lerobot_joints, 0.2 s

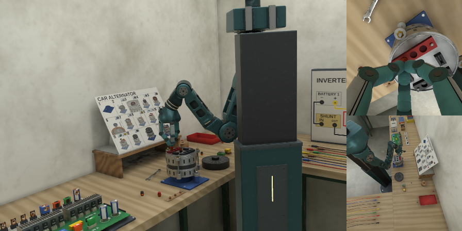R joints -95 14 132 -16 -108 -166, 75 359 175, 0 0 -100, -33 -94 0, 0, tips 0 -8 153, 7 4 154, -7 4 154. Torso joints 747. Base. Camera -1363 409 552, 98 -5 -18, -6 -100 -6
{"j1.pos": -95.4, "j2.pos": 14.2, "j3.pos": 131.5, "j4.pos": -16.3, "j5.pos": -107.7, "j6.pos": -165.7, "grip.pos": 0, "thumb_x.pos": 0.0, "thumb_y.pos": -7.6, "thumb_z.pos": 153.3, "index_x.pos": 7.0, "index_y.pos": 4.1, "index_z.pos": 153.5, "middle_x.pos": -6.5, "middle_y.pos": 3.8, "middle_z.pos": 153.7, "t1.pos": 747.4, "forward.pos": 0.0, "left.pos": 0.0, "turn_left.pos": 0.0}

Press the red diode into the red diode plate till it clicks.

{"j1.pos": -95.4, "j2.pos": 13.4, "j3.pos": 131.0, "j4.pos": -16.1, "j5.pos": -106.5, "j6.pos": -165.3, "grip.pos": 0, "thumb_x.pos": 0.0, "thumb_y.pos": -2.6, "thumb_z.pos": 150.2, "index_x.pos": 1.0, "index_y.pos": 0.6, "index_z.pos": 149.5, "middle_x.pos": 0.2, "middle_y.pos": 0.2, "middle_z.pos": 149.5, "t1.pos": 747.4, "forward.pos": 0.0, "left.pos": 0.0, "turn_left.pos": 0.0}
